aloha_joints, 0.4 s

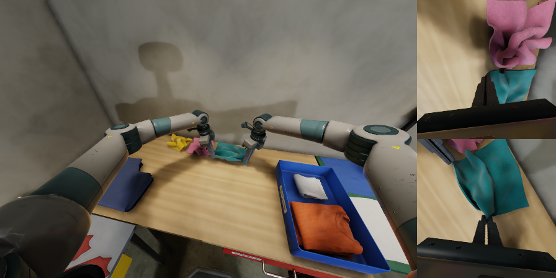R joints 86 23 -105 75 -85 68 5, 703 -116 64, 0 12 -99, 71 -69 -8, 6. L joints 74 23 -84 70 -93 73 -45, 718 86 57, 0 -26 -96, 100 0 0, 3. Torso joints 746. Base. Camera 141 14 680, 75 12 -65, 16 -99 0
[1.288, 0.403, -1.469, 1.228, -1.628, 1.276, -0.789, 0.02, 1.497, 0.405, -1.830, 1.305, -1.485, 1.184, 0.085, 0.05, 0.746, 0.000, 0.000, 0.000]

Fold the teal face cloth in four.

[1.301, 0.404, -1.490, 1.276, -1.648, 1.301, -0.729, 0.00, 1.487, 0.446, -1.808, 1.333, -1.486, 1.174, -0.219, 0.05, 0.746, 0.000, 0.000, 0.000]
